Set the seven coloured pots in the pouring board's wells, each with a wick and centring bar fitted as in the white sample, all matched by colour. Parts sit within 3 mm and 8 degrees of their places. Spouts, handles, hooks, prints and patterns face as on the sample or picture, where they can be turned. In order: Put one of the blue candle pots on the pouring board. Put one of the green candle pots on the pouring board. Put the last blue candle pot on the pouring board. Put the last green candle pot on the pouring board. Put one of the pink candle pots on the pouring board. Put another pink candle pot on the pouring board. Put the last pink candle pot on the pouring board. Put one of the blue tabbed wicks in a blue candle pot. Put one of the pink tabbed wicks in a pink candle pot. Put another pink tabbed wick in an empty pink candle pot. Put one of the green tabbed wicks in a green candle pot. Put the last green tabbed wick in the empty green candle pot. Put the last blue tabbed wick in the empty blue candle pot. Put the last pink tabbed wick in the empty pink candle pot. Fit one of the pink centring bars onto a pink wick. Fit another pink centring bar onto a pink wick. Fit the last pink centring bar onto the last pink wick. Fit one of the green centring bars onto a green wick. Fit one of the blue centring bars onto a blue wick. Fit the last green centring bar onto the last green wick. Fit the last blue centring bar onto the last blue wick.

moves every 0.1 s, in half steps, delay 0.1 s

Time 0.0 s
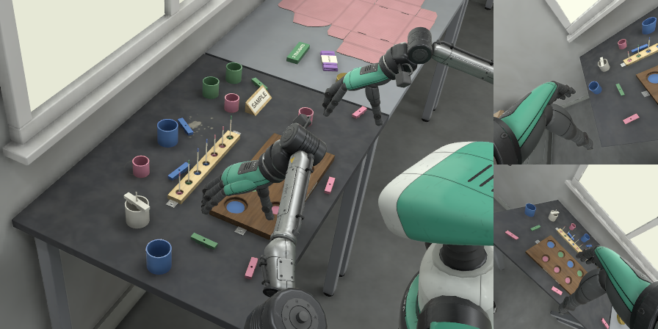C540 R580722567499600500404499526096t515488623i521606624m504606625r487607622l472604602e682701546 L517727492500600500597500474096t515512623i521394624m504394625r487393622l472396602e532700403

hold
Lm500502500
Li498500500m500519499r500511501l500502501
Li496500500m500544485r500542494l502524507
Li495500500m501554462r502563467l506554496
Lm502540457r503550448l507560468
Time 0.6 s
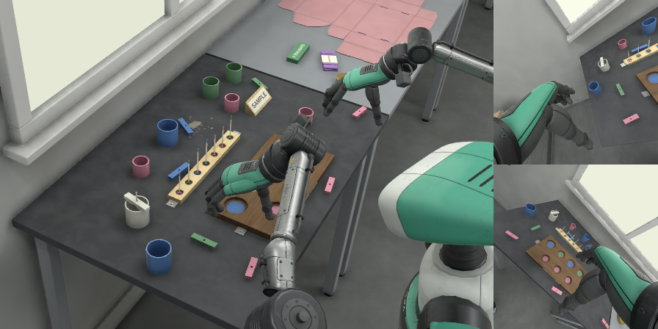C540 R580722567499600500404499526096t515488623i521606624m504606625r487607622l472604602e682701546 L517727492500600500597500474080t515512623i517394624m504440608r488439613l474425609e532700403

Li498500500m502517470l505537455
Lm501504488l501510466
Lm500501494l500500486
Lm500500495r500499495l500499494
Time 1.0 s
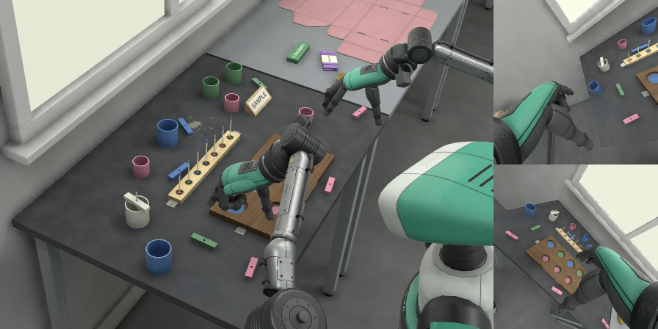C540 R580722567499600500404499526096t515488623i521606624m504606625r487607622l472604602e682701546 L517727492500600500597500474072t515512623i515395624m506457578r490461570l478462563e532700403

Rm500498500
Ri498500500m500481499r500489501l500498501
Ri496500500m500456485r500458494l502476507
Ri495500500m502445462r502437467l506446496
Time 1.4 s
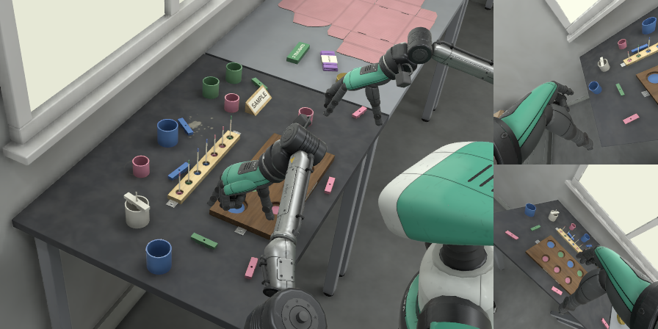C540 R580722567499600500404499526091t515488623i519605624m504583622r487589622l472597606e682701546 L517727492500600500597500474072t515512623i515394624m506456574r490460566l479461560e532700403

Rm502460457r503451448l507440468
Ri498500500m502484470l505463455
Rm501496488l501490465
Rm500499494l500500486
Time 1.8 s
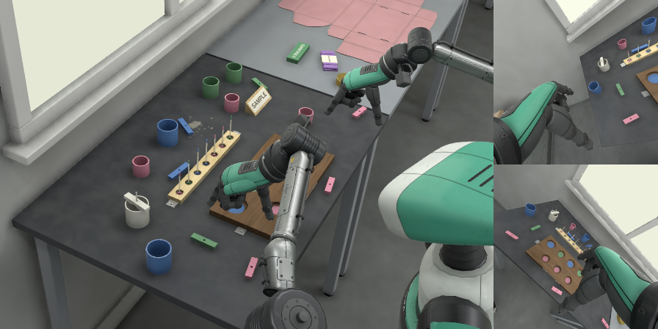C540 R580722567499600500404499526072t515488623i515605624m506544579r490540571l479538566e682701546 L517727492500600500597500474072t515512623i515394624m506456574r490460566l479461560e532700403

Rm500500495r500500495l500501494
hold
R496498505
R492498513499500503500e492510517
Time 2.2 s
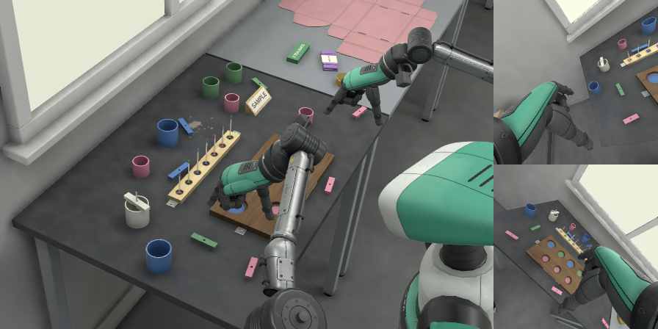C540 R579722567499600500404499526072t515488623i515606624m506544574r490540566l479539560e681701547 L517727492500600500597500474072t515512623i515394624m506456574r490460566l479461560e532700403

R483496521500498504500e486518530
R476496530502498506500e478524540
R467496538502498506500e469528548
R459500543500498507500e459534555
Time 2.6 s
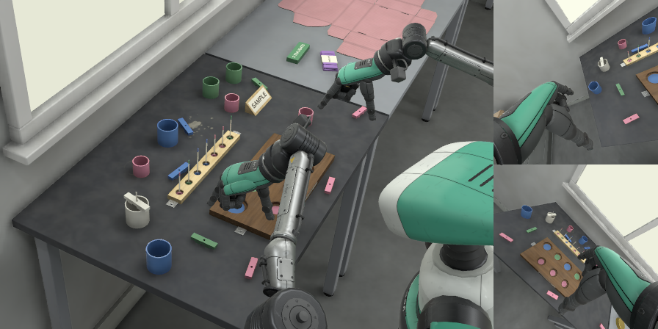C540 R575722573496600501403496525072t515488623i515606624m506544574r490540566l479539560e677705554 L517727492500600500597500474072t515512623i515394624m506456574r490460566l479461560e532700403

R449504550498500508500e451538560
R441508552498500508500e440542562 L500498500
R431512552500500507500e430544562
R423520550499500506500e419548559
